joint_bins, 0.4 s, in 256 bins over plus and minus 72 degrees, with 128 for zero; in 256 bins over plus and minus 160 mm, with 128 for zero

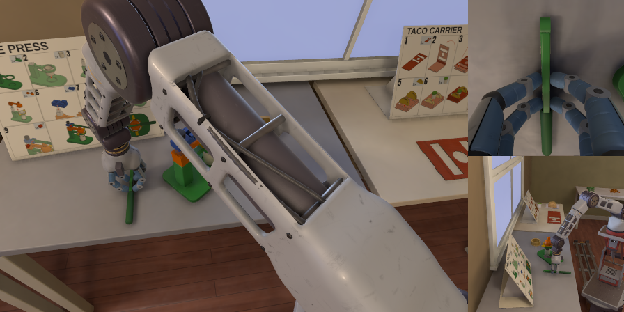R joints 25 65 80 0 35 124, 758 -275 868, 0 0 -100, -85 -52 0, 7, tips 18 -11 147, 18 12 147, -18 11 147, -18 -12 147. Torso joints 577. Base. Camera 351 78 1565, 18 -62 -76, -93 -35 6

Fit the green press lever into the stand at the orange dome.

128 125 130 128 130 128 0 128 144 119 128 107 114 128 107 113 128 149 113 128 128 128 128
